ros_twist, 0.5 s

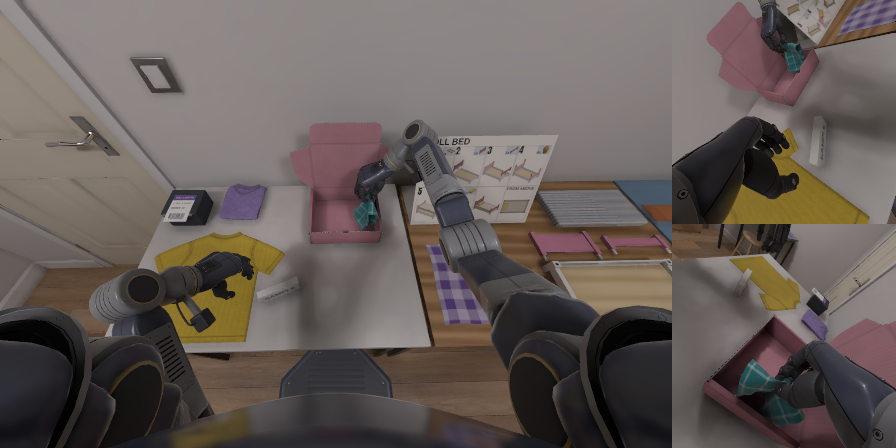R 590 -103 910, 0 0 -100, -12 99 0, 0, tips 14 41 124, 21 55 125, 4 55 125, -12 49 122, -28 50 109. L 298 237 933, 0 0 -100, -86 51 0, 39, tips 15 -20 125, 21 -74 126, 4 -74 126, -13 -74 122, -28 -76 110. Base. Head 0 56. Camera 104 0 1486, 56 0 -83, 0 -100 0

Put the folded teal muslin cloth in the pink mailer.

right_twist: {linear: {x: 0.003, y: 0.008, z: -0.020}, angular: {x: -0.03, y: 0.00, z: 0.00}}
right_gripper: {position: 0.000}
right_thumb: {thumb_x: 0.000, thumb_y: 0.000, thumb_z: 0.000}
right_index: {index_x: 0.000, index_y: 0.000, index_z: 0.000}
right_middle: {middle_x: 0.000, middle_y: 0.000, middle_z: 0.000}
right_ring: {ring_x: 0.000, ring_y: 0.000, ring_z: 0.000}
right_little: {little_x: 0.000, little_y: 0.000, little_z: 0.000}
left_twist: {linear: {x: 0.000, y: 0.000, z: 0.000}, angular: {x: 0.00, y: 0.00, z: 0.00}}
left_gripper: {position: 0.039}
left_thumb: {thumb_x: 0.000, thumb_y: 0.000, thumb_z: 0.000}
left_index: {index_x: 0.000, index_y: 0.000, index_z: 0.000}
left_middle: {middle_x: 0.000, middle_y: 0.000, middle_z: 0.000}
left_ring: {ring_x: 0.000, ring_y: 0.000, ring_z: 0.000}
left_little: {little_x: 0.000, little_y: 0.000, little_z: 0.000}
cmd_vel: {linear: {x: 0.000, y: 0.000}, angular: {z: 0.000}}
head: {pan: 0.00, tilt: 0.00}
